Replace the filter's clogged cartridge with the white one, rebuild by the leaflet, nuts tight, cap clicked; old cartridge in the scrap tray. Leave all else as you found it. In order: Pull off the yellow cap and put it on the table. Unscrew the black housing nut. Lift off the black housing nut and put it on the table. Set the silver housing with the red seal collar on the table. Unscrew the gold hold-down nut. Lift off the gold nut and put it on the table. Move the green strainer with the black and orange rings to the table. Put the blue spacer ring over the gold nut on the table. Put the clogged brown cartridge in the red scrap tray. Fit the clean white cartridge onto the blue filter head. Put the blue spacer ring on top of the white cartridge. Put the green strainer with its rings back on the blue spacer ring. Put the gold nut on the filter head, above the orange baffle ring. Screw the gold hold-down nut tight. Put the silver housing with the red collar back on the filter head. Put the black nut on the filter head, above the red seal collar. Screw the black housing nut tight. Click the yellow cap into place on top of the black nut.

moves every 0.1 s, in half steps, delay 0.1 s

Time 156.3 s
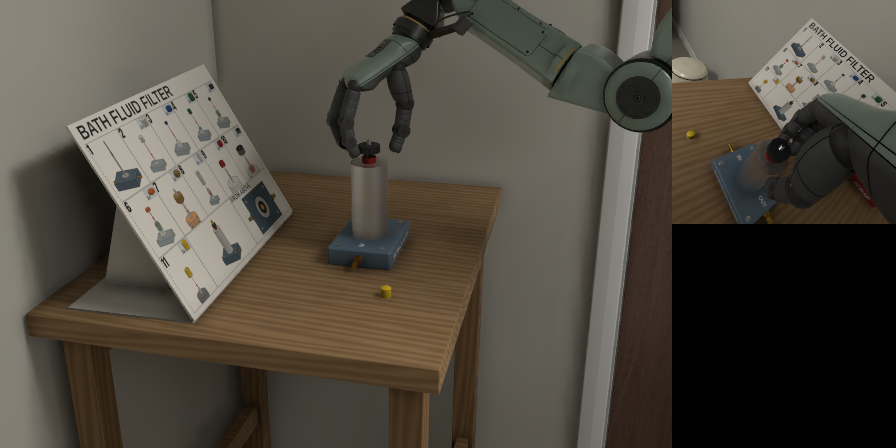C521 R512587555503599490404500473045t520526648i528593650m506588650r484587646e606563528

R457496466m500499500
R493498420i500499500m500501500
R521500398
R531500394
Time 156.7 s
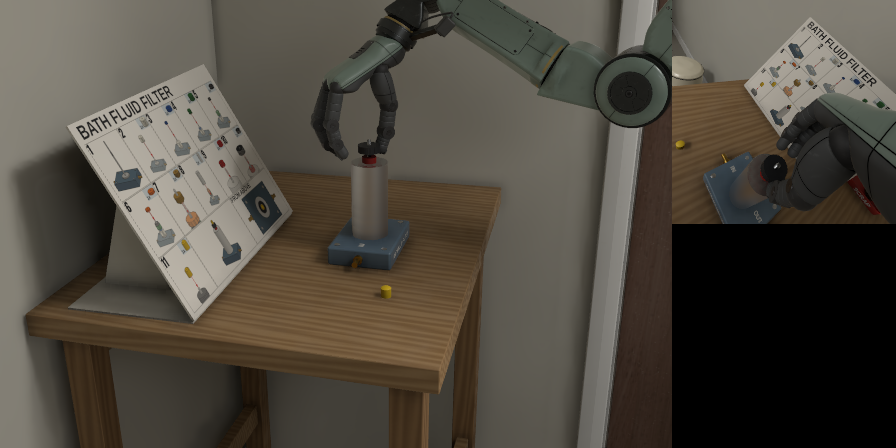C521 R507587546503600491403500474047t516521649i527586650m505586650r484587646e602561527

R542500430
R556500482
R539500535
R499502576
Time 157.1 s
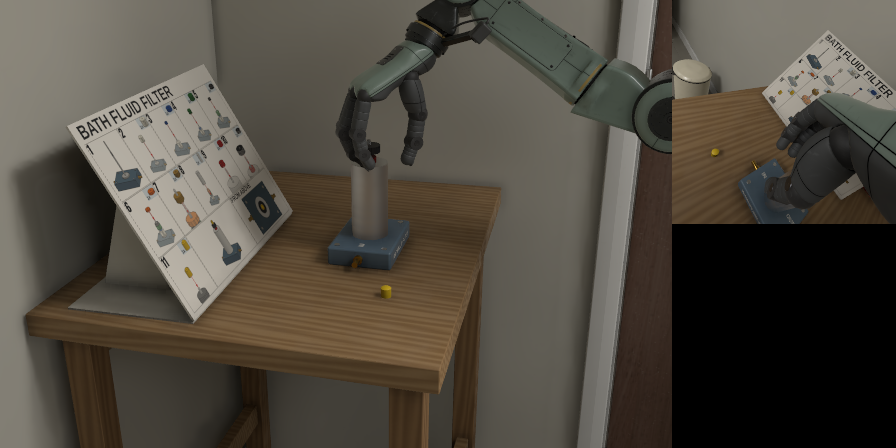C521 R518586535502600491403500474042t520526648i528586650m505587650r484587646e612568518

R475502601
R477502615r498491498
R467502586m499492498
R446500532i498491499m500496499
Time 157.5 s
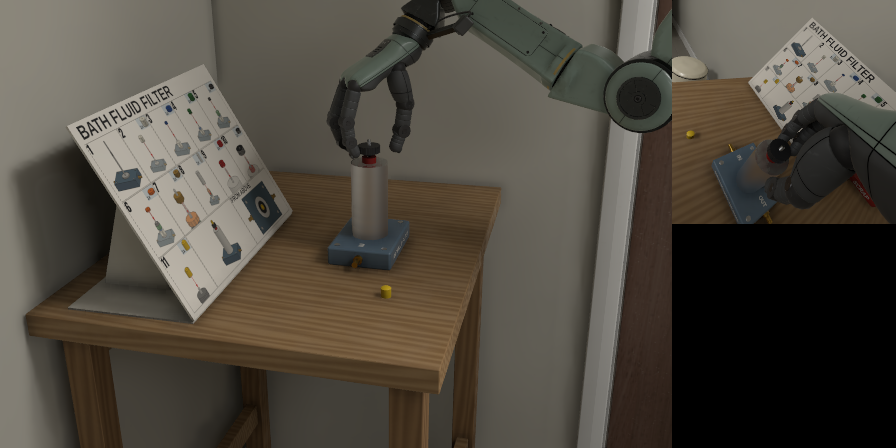C521 R512587554503599490404500473045t520526648i528593651m505588650r484587645e606563527

R455496468m500499500r500501500
R493498420i499500500
R521500398i500501500
R532500396
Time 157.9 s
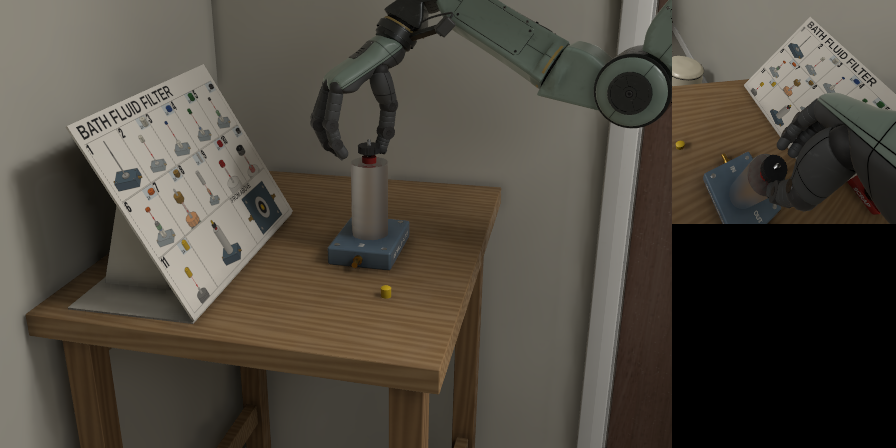C521 R508587546503600491403501474047t515520649i527586650m505586650r484587645e602561527

R542500430
R556500482
R538500536
R500502578
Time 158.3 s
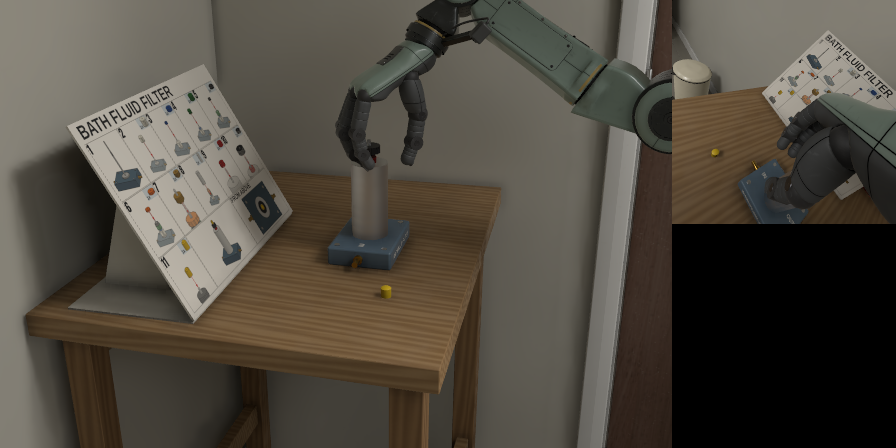C521 R518586535502600491403500474042t520526648i527587650m505586650r484587645e612568518

R475502601
R477502615r499490499
R467502586
R446500532i499491499r500499500
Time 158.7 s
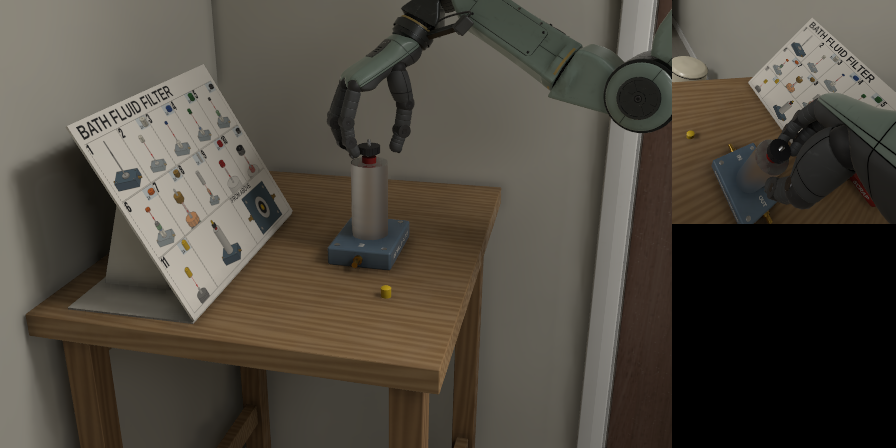C521 R512587554503599490404500473045t520526648i528593650m505588650r484587645e606563527

R455496468
R492496422i500499500
R522500399
R532500396
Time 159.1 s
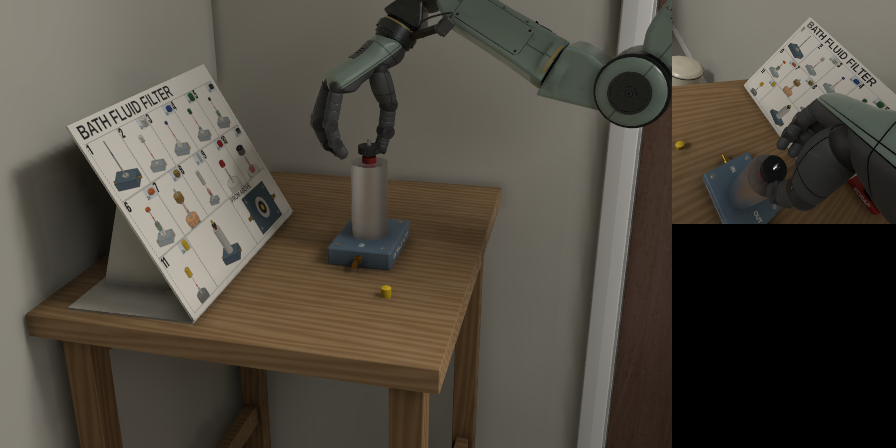C521 R507586546503600491403501474047t515520649i527586650m505587650r484587645e602561527

R542500430
R556502482
R538502536
R500500578
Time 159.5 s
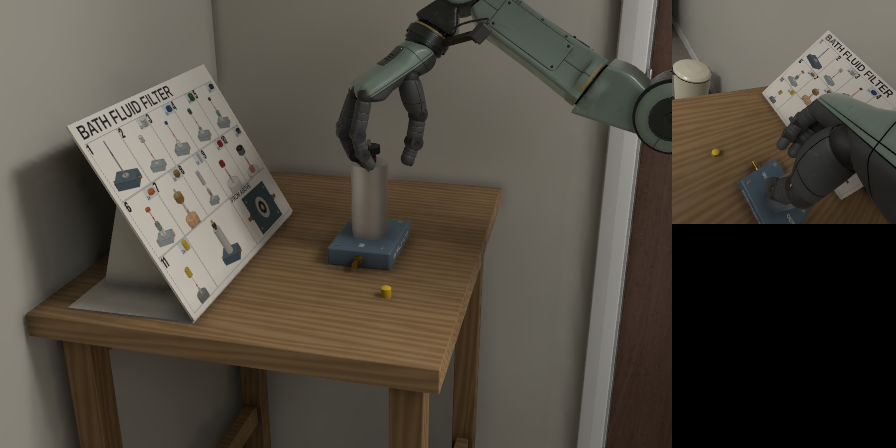C521 R518587535502600491403500474042t520526648i527586650m505586650r484587645e612568518

R476500602
R475502616
R467502586r500496500
R446500532r500499500
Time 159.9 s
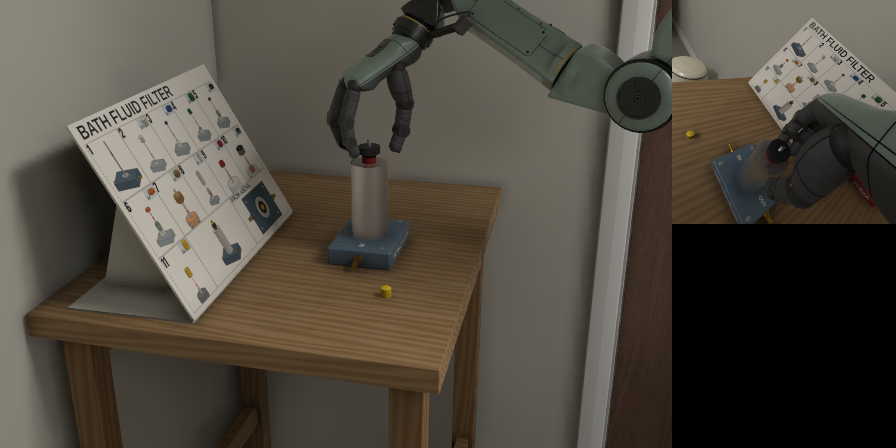C521 R512587554503599490404500473045t520526648i528592650m505588650r484587645e606563527

R456498469
R493498420r500501500
R521500398
R532498396
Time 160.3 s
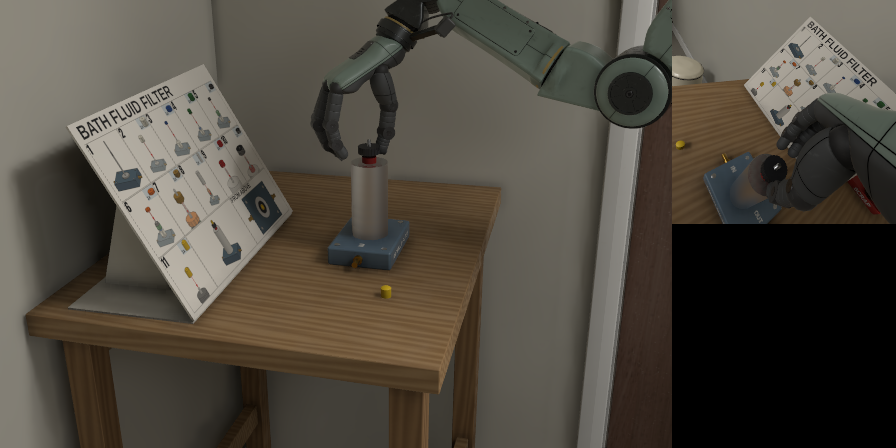C521 R507587546503600491403500474047t515520649i527586650m505587650r484587645e602561527

R542500433
R555502483
R546502510
R522500510
